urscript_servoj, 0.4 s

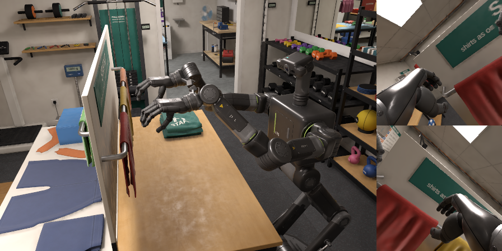R joints 99 4 -45 59 19 -77 37, 699 -63 1377, 60 -3 -80, 80 -3 60, 45, tips 15 17 124, 21 77 125, 4 77 125, -13 77 122, -27 79 109. L joints 100 20 -50 62 37 -67 29, 714 167 1375, 61 -3 -79, -79 4 -61, 45, tips 15 -17 124, 21 -77 125, 4 -77 125, -12 -77 122, -28 -79 109. Torso joints 327. Base. Camera 838 1112 1837, -23 -87 -44, -96 28 -3
servoj([1.7345, 0.0748, -0.7797, 1.0371, 0.3232, -1.3361, 0.6377]) # right
rq_move(136) # right
set_thumb([0.015, 0.017, 0.124]) # right
set_index([0.021, 0.077, 0.125]) # right
set_middle([0.004, 0.077, 0.125]) # right
set_ring([-0.013, 0.077, 0.122]) # right
set_little([-0.027, 0.079, 0.109]) # right
servoj([1.7495, 0.3527, -0.8730, 1.0886, 0.6398, -1.1656, 0.5071]) # left
rq_move(135) # left
set_thumb([0.015, -0.017, 0.124]) # left
set_index([0.021, -0.077, 0.125]) # left
set_middle([0.004, -0.077, 0.125]) # left
set_ring([-0.012, -0.077, 0.122]) # left
set_little([-0.028, -0.079, 0.109]) # left
set_torso([0.327])
set_base([0.000, 0.000, 0.0000])

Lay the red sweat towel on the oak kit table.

servoj([1.7595, 0.0380, -0.7838, 0.9446, 0.3019, -1.2780, 0.6397]) # right
set_index([0.021, 0.076, 0.125]) # right
set_ring([-0.013, 0.078, 0.121]) # right
servoj([1.7709, 0.3227, -0.8719, 1.0202, 0.6386, -1.1354, 0.4836]) # left
rq_move(134) # left
set_index([0.021, -0.076, 0.125]) # left
